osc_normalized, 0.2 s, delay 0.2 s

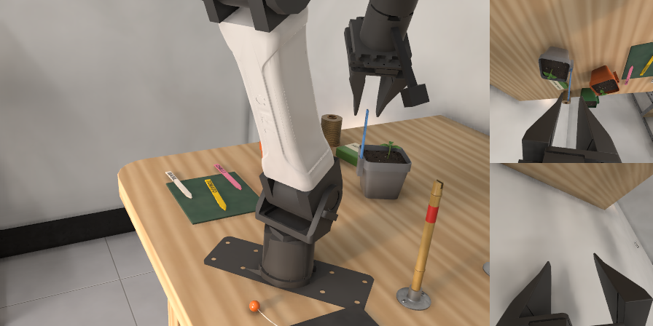R 301 -241 293, 81 23 -53, -14 97 20, 75. L 277 267 148, 42 21 -88, -39 92 3, 29. Camera -420 153 375, 83 36 -42, 41 -91 3

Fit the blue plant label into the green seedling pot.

[0.000, 0.000, 0.000, 0.000, 0.000, 0.000, -1.00, 0.010, 0.008, -0.062, 0.000, 0.000, 0.000, 0.57]
